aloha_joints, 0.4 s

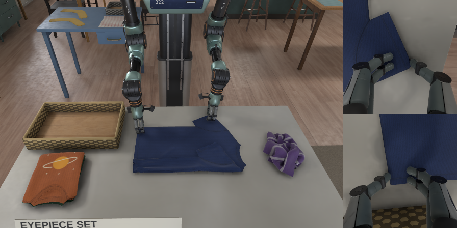R joints -9 -7 89 -1 -77 -1, 371 -172 18, 6 10 -99, 100 0 6, 32, tips 0 -27 145, 12 22 146, -12 22 146. L joints -24 -6 102 1 -74 -3, 280 177 18, 6 -12 -99, -100 -1 -6, 33, tips 0 29 145, 12 -22 146, -12 -20 146. Torso joints 901. Base. Camera 1240 -32 872, -75 1 -66, 1 100 0
[-0.428, -0.112, 1.779, 0.023, -1.293, -0.053, 0.26, 0.000, 0.029, 0.145, 0.012, -0.022, 0.146, -0.012, -0.020, 0.146, -0.151, -0.119, 1.559, -0.016, -1.349, -0.020, 0.25, 0.000, -0.027, 0.145, 0.012, 0.022, 0.146, -0.012, 0.022, 0.146, 0.901, 0.000, 0.000, 0.000]

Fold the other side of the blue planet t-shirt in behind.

[-0.414, -0.110, 1.760, 0.026, -1.280, -0.054, 0.23, 0.000, 0.030, 0.145, 0.012, -0.016, 0.146, -0.012, -0.014, 0.146, -0.141, -0.117, 1.542, -0.014, -1.336, -0.019, 0.18, 0.000, -0.023, 0.145, 0.012, 0.016, 0.146, -0.012, 0.017, 0.147, 0.901, 0.000, 0.000, 0.000]
